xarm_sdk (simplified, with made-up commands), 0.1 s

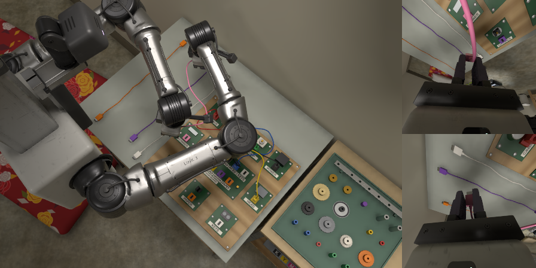R 549 -37 152, 15 -3 -99, -79 -61 -10, 17. L 304 -157 194, 0 15 -99, -79 -61 -9, 17. Base. Camera 106 -503 1185, 24 25 -94, 75 -66 1
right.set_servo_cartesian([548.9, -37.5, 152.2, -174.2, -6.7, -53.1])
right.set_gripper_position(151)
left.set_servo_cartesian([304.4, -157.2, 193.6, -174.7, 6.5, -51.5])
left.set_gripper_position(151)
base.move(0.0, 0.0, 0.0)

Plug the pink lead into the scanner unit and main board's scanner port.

right.set_servo_cartesian([532.9, -62.4, 159.3, -173.9, 0.4, -59.1])
right.set_gripper_position(0)
left.set_servo_cartesian([316.2, -189.0, 190.7, -174.4, -0.7, -59.0])
left.set_gripper_position(0)
base.move(0.1, 0.0, 0.0)
